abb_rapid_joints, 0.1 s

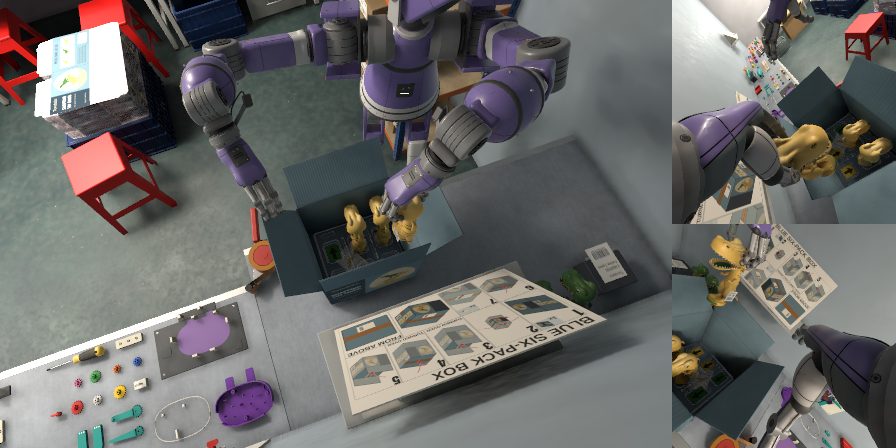R joints 129 75 -87 90 107 -75 -19, 468 -372 1315, 17 0 -99, 81 57 14, 96, tips 15 -36 106, 21 130 107, 4 130 109, -13 131 104. L joints 135 11 -100 60 125 -72 -24, 520 -45 1340, 10 14 -99, -33 94 10, 48, tips 15 -13 124, 21 -73 125, 3 -78 125, -12 -70 122. Torso joints 523. Base. Camera 839 -137 2097, -34 -7 -94, -1 100 -8
T_ROB_R: MoveAbsJ [129.1,75.4,-87.1,89.6,106.8,-75.2,-19.2], vmax, fine, tool0;
T_ROB_R: g_MoveTo 96.0;
T_ROB_R: Set_thumb [14.7,-36.3,106.2];
T_ROB_R: Set_index [20.9,129.6,107.0];
T_ROB_R: Set_middle [3.6,130.0,108.6];
T_ROB_R: Set_ring [-12.8,131.1,104.4];
T_ROB_L: MoveAbsJ [134.7,11.1,-100.2,60.0,125.3,-71.8,-24.4], vmax, fine, tool0;
T_ROB_L: g_MoveTo 47.6;
T_ROB_L: Set_thumb [15.1,-12.8,124.5];
T_ROB_L: Set_index [21.0,-73.0,125.4];
T_ROB_L: Set_middle [3.5,-77.8,125.3];
T_ROB_L: Set_ring [-12.1,-69.7,122.0];
Set_torso [523.0];
Set_base [0.0,0.0,0.0];

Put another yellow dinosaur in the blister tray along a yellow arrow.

T_ROB_R: Set_thumb [14.6,-35.9,106.7];
T_ROB_R: Set_index [20.9,130.1,106.9];
T_ROB_R: Set_middle [3.4,129.5,108.4];
T_ROB_R: Set_ring [-13.0,130.7,103.8];
T_ROB_L: MoveAbsJ [133.5,12.7,-100.8,64.7,122.9,-68.2,-22.6], vmax, fine, tool0;
T_ROB_L: g_MoveTo 32.8;
T_ROB_L: Set_thumb [16.1,-33.6,121.4];
T_ROB_L: Set_index [20.3,-59.9,122.5];
T_ROB_L: Set_middle [3.9,-69.4,123.4];
T_ROB_L: Set_ring [-12.0,-69.2,122.0];
Set_base [0.1,-0.2,0.0];
